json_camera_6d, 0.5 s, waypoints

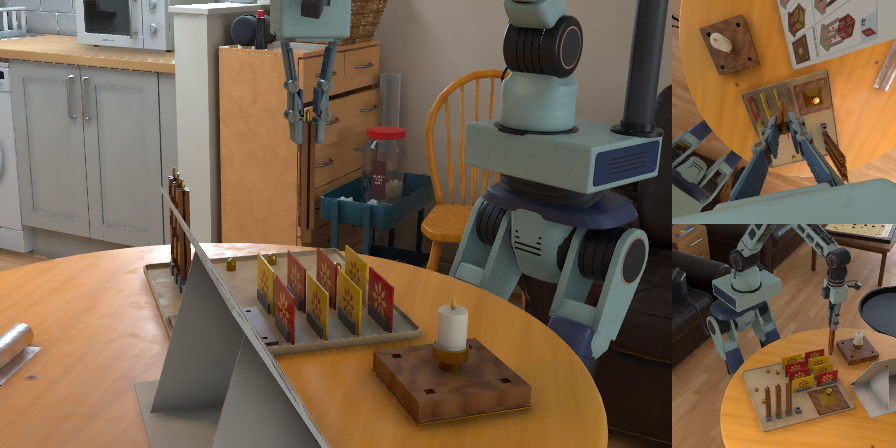R -39 -131 1204, -3 96 29, -95 6 -31, 17. Base. Camera 535, 2 -96 -29
{"arm": {"position": [-0.039, -0.131, 1.204], "rotation": [0.319, 0.284, -0.904, -0.947, 0.064, -0.314], "gripper": 0.017}, "base": [0.000, 0.000, 0.000]}

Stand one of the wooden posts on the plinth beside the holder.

{"arm": {"position": [0.119, -0.113, 1.092], "rotation": [0.320, 0.281, -0.905, -0.947, 0.069, -0.314], "gripper": 0.000}, "base": [0.000, 0.000, 0.000]}
